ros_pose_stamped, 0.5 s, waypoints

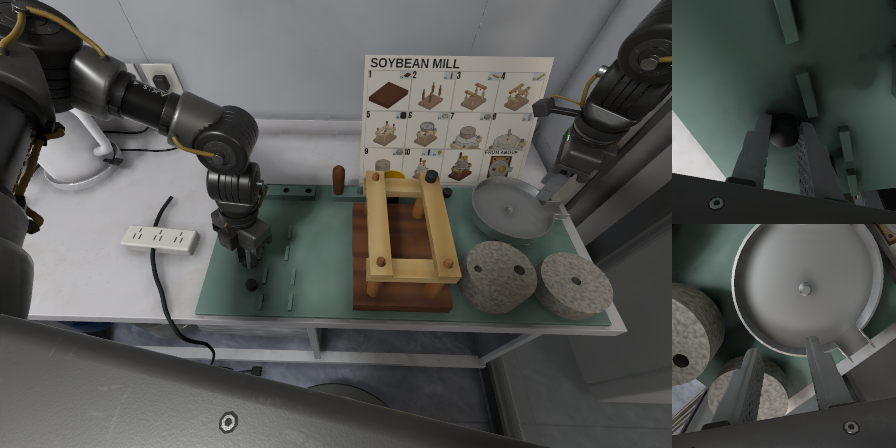R 593 -297 937, 0 1 -100, 94 -34 0, 35. L 391 270 793, -20 7 -98, -33 -94 0, 22. Base. Head 12 55. Camera 121 15 1379, 56 12 -82, 21 -98 0
right_pose: {position: {x: 0.5926, y: -0.2975, z: 0.9369}, orientation: {x: -0.818, y: -0.576, z: -0.002, w: 0.003}}
right_gripper: {position: 0.0349}
left_pose: {position: {x: 0.3907, y: 0.2704, z: 0.7935}, orientation: {x: -0.980, y: 0.169, z: 0.106, w: 0.019}}
left_gripper: {position: 0.0220}
base: {forward: 0.0000, left: 0.0000, turn_left: 0.000}
head: {pan: 0.211, tilt: 0.960}

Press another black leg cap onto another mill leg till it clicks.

right_pose: {position: {x: 0.5926, y: -0.2975, z: 0.9369}, orientation: {x: -0.818, y: -0.575, z: -0.002, w: 0.003}}
left_pose: {position: {x: 0.3966, y: 0.2604, z: 0.8280}, orientation: {x: -0.983, y: 0.145, z: 0.107, w: 0.017}}
left_gripper: {position: 0.0002}
